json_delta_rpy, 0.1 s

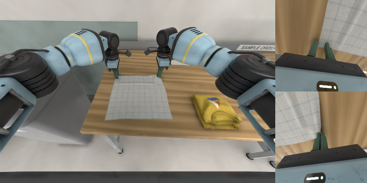R 675 -132 26, -2 -1 -100, 100 1 -2, 1. L 683 129 13, 1 -1 -100, -100 -1 -1, 25. Base. Head 0 50. Camera 222 0 402, 64 0 -77, 0 -100 0

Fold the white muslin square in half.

{"right": {"grip": 0.00}}
